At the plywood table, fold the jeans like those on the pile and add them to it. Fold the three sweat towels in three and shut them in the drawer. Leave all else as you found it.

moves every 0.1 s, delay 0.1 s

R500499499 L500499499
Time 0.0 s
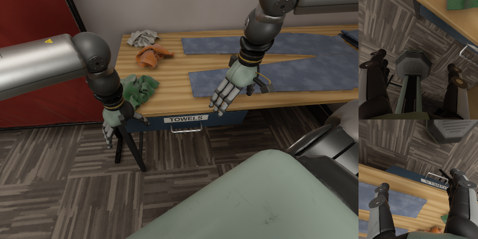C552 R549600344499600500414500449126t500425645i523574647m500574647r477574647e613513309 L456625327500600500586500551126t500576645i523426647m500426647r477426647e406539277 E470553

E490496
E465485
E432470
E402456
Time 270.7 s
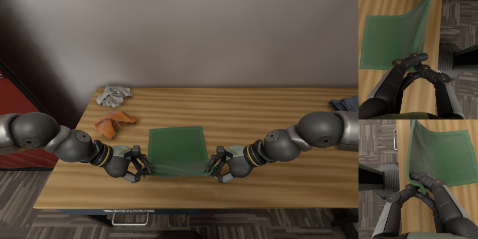C548 R531632306444582509502491600000t500496644i523492643m500514648r477494642e639549274 L474632305557582510504510401000t500500642i523510642m500483649r477504642e366555271 E500549

R500501507498500500500 L499503504498501501500
R500503511497499499500 L500504508497501501500
R500504514496498499500e491494515 L500505510495501501500
R499504516495498499500 L499505511495501501500
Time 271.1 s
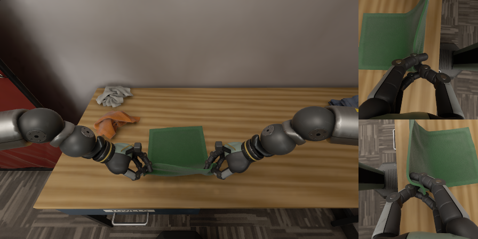C548 R531633310444583505501494600000t500496644i523492643m500514648r477494642e637549277 L474634308556583506502506400000t500500642i523510642m500483649r477504642e367555274 E500549

R499504516495499499500 L499506510495502501500
R499505515495499498500 L499506510495502502500
R500505515496499498500 L499506510496501502500
R500506515496499499500 L500507510496501501500
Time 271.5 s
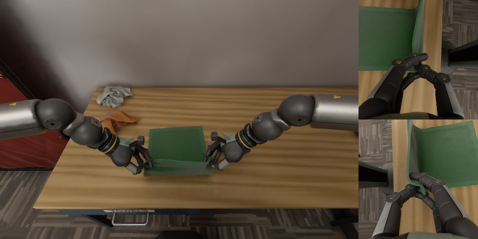C548 R531636317446584498499502600000t500496644i523492643m500514648r477494642e633547284 L473637313554584498500498400000t500500642i523510642m500483649r477504642e371555280 E500549

R500507514495498499500 L499508510496502501500
R500508513496498499500 L499508510496502502500
R500508513496499499500 L499509510495501502500
R500509513496499499500e486499515 L500510510495501501500
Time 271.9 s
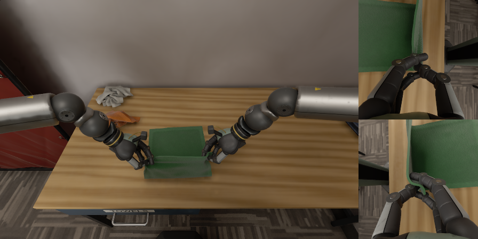C548 R530640323448585491497509600000t500497644i523492643m500514648r477494642e628547291 L473641317552585491497491400000t500500642i523510642m500483649r477504642e374555285 E500549

R499510513496499499500 L500510510496501501500
R499510512496499499500 L499510510496501501500
R500511511496499499500 L499510509496501501500e512499514
R500511511496499499500 L499511509497501502500
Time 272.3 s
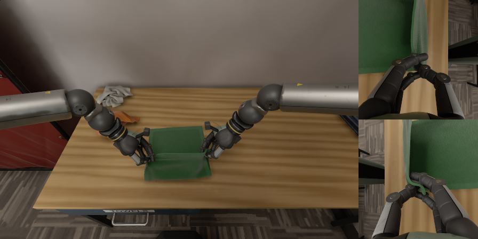C548 R530644329449585484495516599000t500497644i523492643m500514648r477494642e622547297 L473645322551585484496484401000t500500642i523510642m500483649r477504642e379557291 E500549

R500512511497499499500 L499511510497501502500
R500512510497499499500e486511511 L500512509496501501500
R500512510497499499500e487514510 L500512509496501501500
R499512510496499499500e484514511 L499511509496501501500
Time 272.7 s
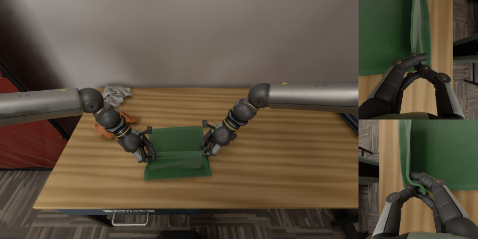C548 R530649334450584479494521598000t500497644i523492643m500514648r477494642e616550302 L473650326549584478495478403000t500500642i523510642m500483649r477504642e384557296 E500549

R500511511496499499500e483509513 L499510509497501501500
R500510509497499499500 L500510508498501501500
R500509507498499499500 L500509506497501501500
R500506505 L500506505
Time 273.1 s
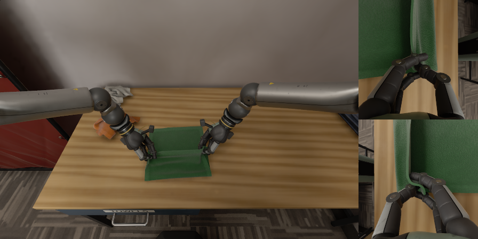C548 R530655338452584473493527596000t500497644i523492643m500514648r477494642e610555306 L472656330548584473493473404000t500500642i523510642m500483649r477504642e390559300 E500549

R500504503499499500500 L500504503499500501500
R500502501
L499500499500500500500
L500499499
